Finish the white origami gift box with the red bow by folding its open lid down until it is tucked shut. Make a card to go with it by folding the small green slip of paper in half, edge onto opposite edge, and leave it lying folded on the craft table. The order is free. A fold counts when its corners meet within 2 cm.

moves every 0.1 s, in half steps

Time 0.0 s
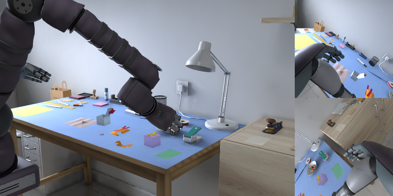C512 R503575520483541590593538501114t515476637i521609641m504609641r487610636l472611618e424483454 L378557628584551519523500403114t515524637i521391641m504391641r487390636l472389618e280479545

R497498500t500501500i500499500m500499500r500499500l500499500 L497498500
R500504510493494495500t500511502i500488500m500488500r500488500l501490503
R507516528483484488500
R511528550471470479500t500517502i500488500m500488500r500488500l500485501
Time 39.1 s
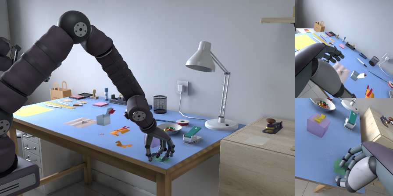C512 R501626553491599508578503562007t515527640i521567640m506530616r488570636l472595621e441499501 L378557628584551519523500403114t515524637i521391641m504391641r487390636l472389618e279479545

Rt499498501r500503500
hold
Rt499499500
Rt500500499
hold
Rt500501498
Rt500501499
R499492498500500503500t500501500
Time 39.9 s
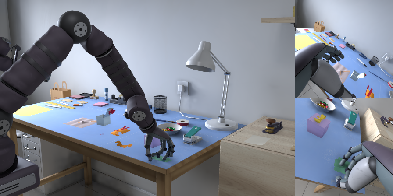C512 R501626553491599508578502562008t515527639i521571640m506529616r488573636l472595621e441499500 L378557628584551519523500403114t515524637i521391641m504391641r487390636l472389618e279479545

R502482499497500505500t500500501
R505462496495498507500
R511444491493494508500
R523434477495492507500
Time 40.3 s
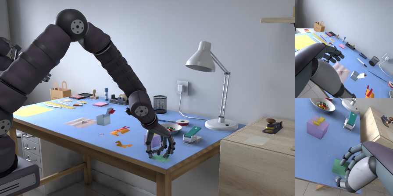C512 R501622552487599506577506563009t515527639i521572641m506529616r488573636l472595621e437497502 L378558628584551519523500403114t515524637i521391641m504391641r487390636l472389618e279479545

R536432464495490504500
R541446458498492501500
R533464461
R522480473
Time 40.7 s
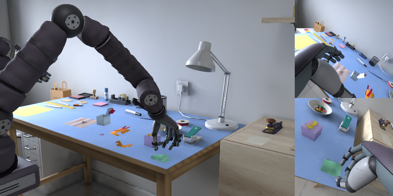C512 R507612546486599503574509566009t515527640i521572641m506529616r488573636l472595621e437494498 L378557628584551519523500403114t515524637i521391641m504391641r487390636l472389618e279479545

hold
hold
hold
R517500479502496499500e514506489
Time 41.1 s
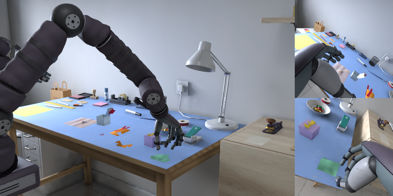C512 R508611545485599503574509567009t515527640i521572641m506529616r488573636l472595621e437494497 L378557628584551519523500403114t515524637i521391641m504391641r487390636l472389618e279479545

R536502459503490498500
R559504436505486496500
R572506423506482495500
R576506418508480494500
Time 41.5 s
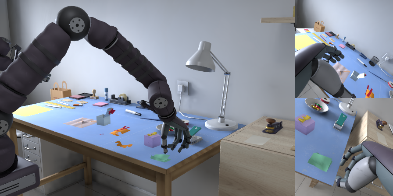C512 R516612537487599504569506572009t515527640i521572641m506529616r488573636l472595621e443497490 L378557628584551519523500403114t515524637i521391641m504391641r487390636l472389618e279479545

R574504417508480494500
R568504424508482494500
R558504434506486495500
R540502456505490496500
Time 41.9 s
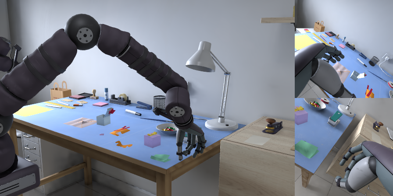C512 R528613524489599507561501579009t515527640i521572641m506529616r488573636l472595621e452503480 L378557628584551519523500403114t515524637i521391641m504391641r487390636l472389618e279479545

hold
hold
hold
hold
Lm500501500
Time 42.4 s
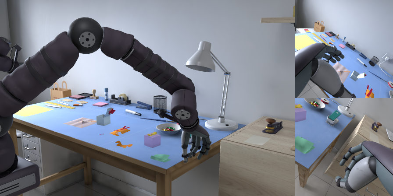C512 R531613522490599508559500580009t515527640i521572641m506529616r488573636l472595621e453505478 L378557628584551519523500403114t515524637i521391641m504391641r487390636l472389618e279479545

Li498500500m500515500r500510501l500502501
Li496500500m500549484r501545493l499525508
Li495500500m502569454r502569468l501564497
Li496500500m502554447r503563442l505577462
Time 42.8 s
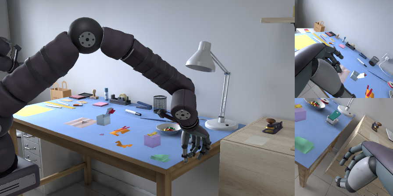C512 R531614522490599508560500580009t515527640i521572641m506529616r488573636l472595621e453505478 L378557628584551519523500403087t515525637i517391641m505453611r489449617l472436623e279479545

Lm502524462r503533444l506551438
Lr502509471
Lm501502492r501501492l502499480
Lm501501494r500500495l501499495
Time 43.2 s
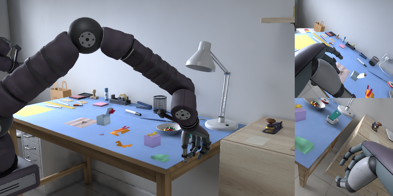C512 R531613522490599508560500580009t515527640i521572641m506529616r488573636l472595621e453505478 L378557628584551519523500403082t515525637i515391641m506465583r491468575l478470565e279479545

L505504506507506502500m500500495l500499498
L516512518519518508500
L529522531531530514500l500499499
L541526539541538516500
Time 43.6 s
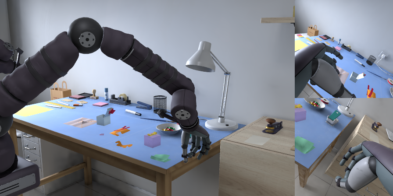C512 R531614522490599508560500580009t515527640i521572641m506529616r488573636l472595621e453505478 L381560631583554516512511401082t515525637i515391641m506465580r491468570l478468563e282479549

L549530543546544517500
L554532544552548518500
L557534544553550519500
L557536544553552519500
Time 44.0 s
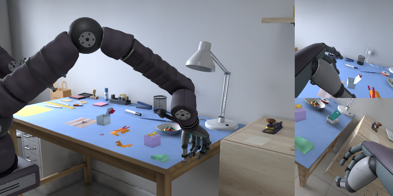C512 R531614522490599508560500580009t515527640i521572641m506529616r488573636l472595621e453505478 L390566639580559510483539409082t515525637i515391641m506465580r491468570l478468563e297478561

L556538545553552519500
L554538547554552521500
L554538547554552521500
L555538548556552520500e581544574
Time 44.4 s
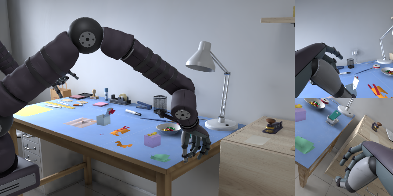C512 R531614522490599508560500580009t515527640i521572641m506529616r488573636l472595621e453504478 L399572646574567506453559434082t515525637i515391641m506465580r491468570l478468563e311483574

L555538548554552521500e578548571
L555538548554552521500
L554536547554550521500
L554538547553550519500
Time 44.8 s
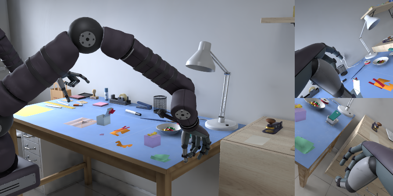C512 R531614522490599508560500580009t515527640i521572641m506529616r488573636l472595621e453504478 L408579654567574507431566472082t515525637i515391641m506465580r491468570l478468563e323491585

L559540550554552521500
L566544555554552521500
L572550560554550521500
L578554564550548519500
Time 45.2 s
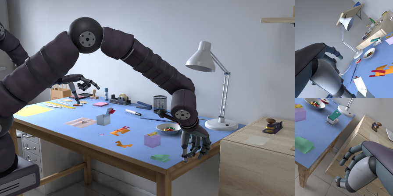C512 R531614522490599508560500580009t515527640i521572641m506529616r488573636l472595621e453504478 L419587664561579512421559514082t515525637i515391641m506465580r491468570l478468563e334502595

L576554562546544517500
L567548557541538516500
L554536544533530513500
L534520527521518507500
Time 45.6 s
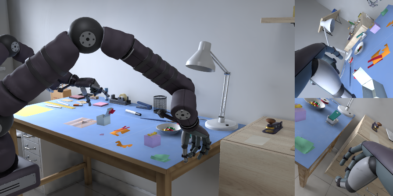C512 R531614522490599508560500580009t515527640i521572641m506529616r488573636l472595621e453504478 L430595673556581517422545543082t515525637i515391641m506465580r491468570l478468563e345518603

L514508512
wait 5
L497496500
hold
hold
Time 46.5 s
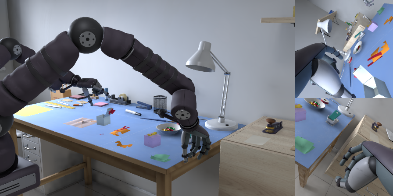C512 R531614522490599508560500580009t515527640i521572641m506529616r488573636l472595621e453504478 L431596674556581518423544546082t515525637i515391641m506465580r491468570l478468563e346521604

hold
L502518496
L508538494500502500500
L509560493499504498500
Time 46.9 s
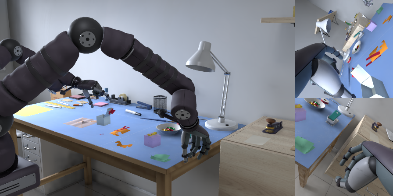C512 R531613522490599508560500580009t515527640i521572641m506529616r488573636l472595621e453504478 L432600674556581517423544546082t515525637i515391641m506465580r491468570l478468563e347523604

L508566494
L503564495
L500554497
L499536498
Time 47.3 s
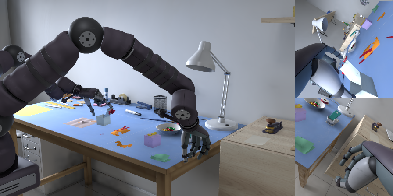C512 R531614522490599508560500580009t515527640i521572641m506529616r488573636l472595621e453504478 L433610673557581516424545547082t515525637i515391641m506465580r491468570l478468563e348529606

hold
hold
hold
L497504500t500495502i500506500
L497510500t500489502i500512500
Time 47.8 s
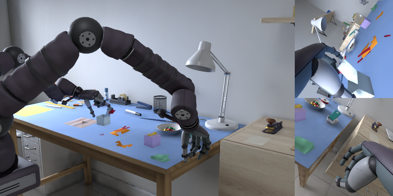C512 R531613522490599508560500580009t515527640i521572641m506529616r488573636l472595621e453504478 L433612673557581516424545547080t515524638i515392641m506465580r491468570l478468563e349531607

L497514500t500489502i500512500
L497512500t500487501i500512500
L494506502497500492500t500488500i500512500
L489500506492500486500t500489500i500512500
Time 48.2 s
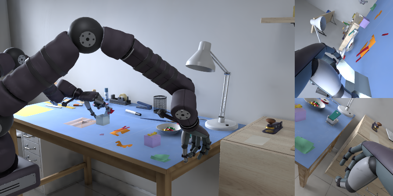C512 R531614522490599508560500580009t515527640i521572641m506529616r488573636l472595621e453504478 L433614673558580516424545547056t515508640i515408641m506465580r491468570l478468563e349533608

L482498509486500475500t500491500i500512500
L477498513482500471500t500488500i500512500
L473502514481500466500t500492500i500507499l500500499
L471504515481500469500t501479498i501519496m500500496r500499497l500500497
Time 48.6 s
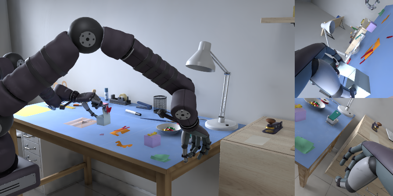C512 R531613522490599508560500580009t515527640i521572641m506529616r488573636l472595621e453504478 L431613675569572509432560542035t515494640i515423640m506465580r491468570l478468563e345540612

L470506516490500480500t500501500i500502500m501500500r500499500l500501500
L468508517498500497500t500503500m500500501r500500501l500500501
L468508517506500508500t499507500i499494502
L470512516511500517500i500497501
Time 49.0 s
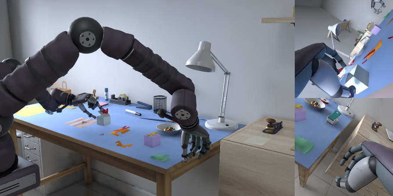C512 R531613522490599508560500580009t515527640i521572641m506529616r488573636l472595621e453504477 L426615678573568506436565540032t515493640i515426640m506465580r491468570l478468563e342545614

L475514514512500519500i500499500
L482516509513500520500
L485514507511500517500
L488512504510500515500
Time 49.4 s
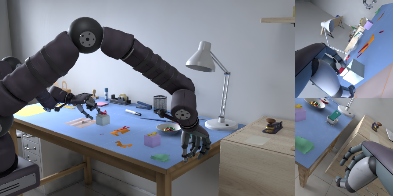C512 R531613522490599508560500580009t515527640i521572641m506529616r488573636l472595621e453504478 L422618680565575511429555544032t515492639i515425640m506465580r491468570l478468563e342542613

L492510503506500511500
L496506501503500508500
hold
hold
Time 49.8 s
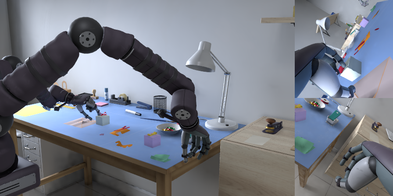C512 R531613522490599508560500580009t515527640i521572641m506529616r488573636l472595621e453504478 L421619681562578513427551545032t515492639i515424640m506465580r491468570l478468563e343542613

L499492498501500502500
L499480498
L499460498
L499448498
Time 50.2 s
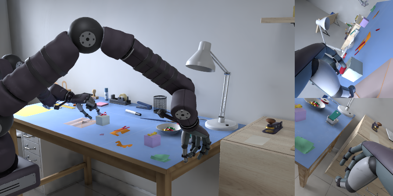C512 R531614522490599508560500580009t515527640i521572641m506529616r488573636l472595621e453504478 L421617681561578514426550545032t515492639i515424640m506465580r491468570l478468563e343539612

L499456498
hold
L499490498
hold
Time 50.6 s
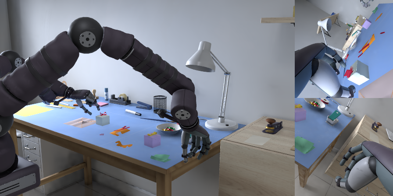C512 R531614522490599508560500580009t515527640i521572641m506529616r488573636l472595621e453504478 L421612680561578514426550545032t515492639i515425640m506465580r491468570l478468563e342536612

hold
hold
L492466503t500513500i500487500
L482436509t500525500i500475500
L462416522t501527499i500468500
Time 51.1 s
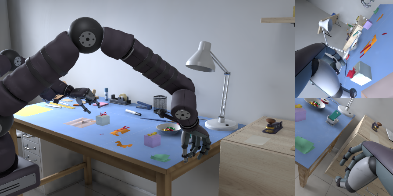C512 R531614522490599508560500580009t515527640i521572641m506529616r488573636l472595621e453504478 L420608681561578514426550545050t515504640i515412641m506465580r491468570l478468563e342534611

L442418533t501519498
L423430545t500510498
L414438549i500498500
L411446552
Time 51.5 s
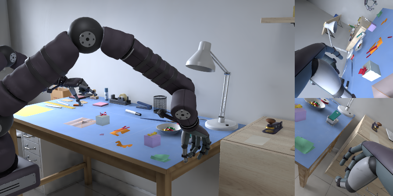C512 R531613522490599508560500580009t515527640i521572641m506529616r488573636l472595621e453504478 L410595688561578514426550545081t515524637i515390641m506465580r491468570l478468563e336530612

L411450552
L420456547
L431464539
L454476526
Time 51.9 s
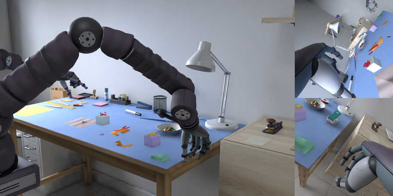C512 R531613522490599508560500580009t515527640i521572641m506529616r488573636l472595621e453504478 L396588696561578514426550545082t515524637i515391641m506465580r491468570l478468563e329534615

hold
hold
hold
hold
R489482489506500495500t500484500i500502500m497541524r500501500l501481500
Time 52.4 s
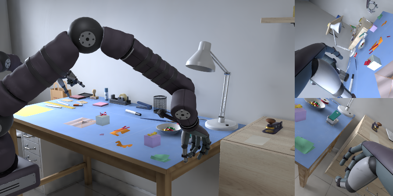C512 R531613522490599508560500580009t515527640i521572641m506529616r488573636l472595621e453504478 L394587698561578514426550545082t515524637i515391641m506465580r491468570l478468563e328536616

R477464480513498490500t500472500i500513500m497554524r500513500l501493500
R466444466522498486500t500465500i500525500m499558518r500525500l500509500
R458434462528498483500t500465499i500531500m501541505r500527502l500523500
R455430459529498482500t500475498i500523500m501526502r500523500l500519499
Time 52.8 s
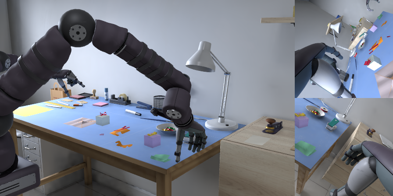C512 R527606518497598517559488580089t515490640i521595641m504592641r488596637l472600622e448498467 L394587698561578514426550545082t515524637i515391641m506465580r491468570l478468563e328536616

R455432459529496482500t500486497i500514499m500517499r500514499
R459438464528496483500t500494498l499505497
R465446469523496487500m500504499
R478464479517498492500r500501500
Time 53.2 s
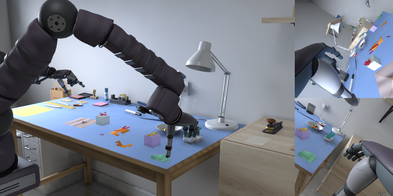C512 R520596513506595532555470578114t515475637i521609640m504609640r487609636l472607620e440493456 L393587698561578514426550545082t515524637i515391641m506465580r491468570l478468563e328537616

R489480489
L499498498
hold
hold
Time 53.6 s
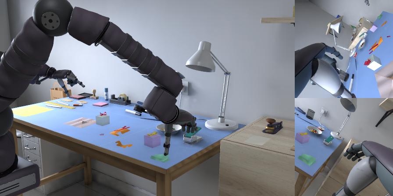C512 R519594512507593536554466577114t515475637i521609640m504609641r487610636l472607620e439492455 L394587698561578514426550545082t515524637i515391641m506465580r491468570l478468563e328537616

hold
hold
hold
hold
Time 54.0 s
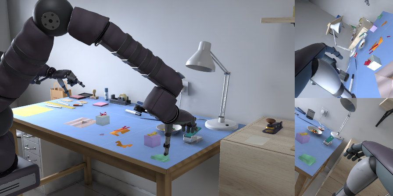C512 R519594512507593536554466577114t515475637i521609640m504609641r487610636l472607620e439492455 L394587698561578514426550545082t515524637i515391641m506465580r491468570l478468563e328536616

hold
hold
hold
hold
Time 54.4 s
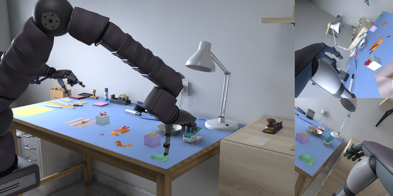C512 R519594512507593536554466577114t515475637i521609640m504609641r487610636l472607620e439492455 L394587698561578514426550545082t515524637i515391641m506465580r491468570l478468563e328536616

done
